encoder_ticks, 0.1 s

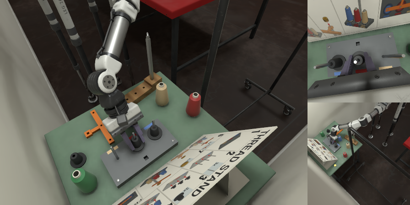R joints 8 95 121 61 -78 -52 107, 886 -376 835, 51 -6 -86, -12 -99 0, 31. Torso joints 673. Base. Camera 1135 -504 1379, -46 41 -79, 72 69 -7
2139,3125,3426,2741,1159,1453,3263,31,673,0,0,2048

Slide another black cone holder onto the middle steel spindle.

2142,3113,3428,2734,1168,1459,3259,21,673,0,0,2048
